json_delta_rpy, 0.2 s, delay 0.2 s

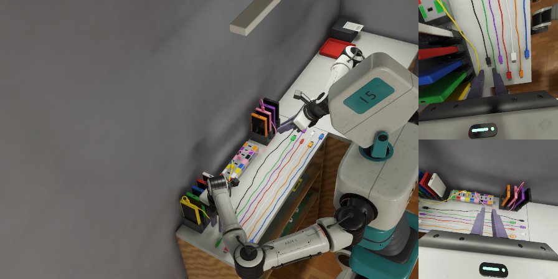R 440 -98 244, 64 0 -77, -1 -100 0, 19. L 501 295 56, 10 0 -99, -99 8 -10, 24. Base. Camera -139 1036 1544, 44 -53 -72, -83 -55 -11

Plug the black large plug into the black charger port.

{"left": {"position": {"x": 0.0, "y": -2.5, "z": -13.5}, "rotation": {"roll": 0.1, "pitch": 0.5, "yaw": 1.2}}}
